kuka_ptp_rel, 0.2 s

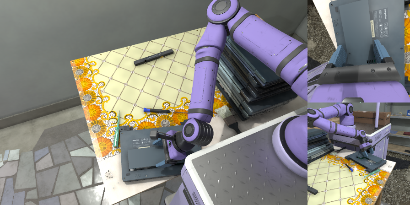R joints -1 91 55 141 22 -63 88, 435 324 60, 15 57 -81, 97 -25 0, 74. Camera 214 472 798, 50 -24 -83, -39 -92 4

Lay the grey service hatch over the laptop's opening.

PTP_REL {A1 -0.06, A2 0.27, A3 -0.23, A4 -0.20, A5 -0.30, A6 -0.02, A7 0.01}
GRIP(67.6)
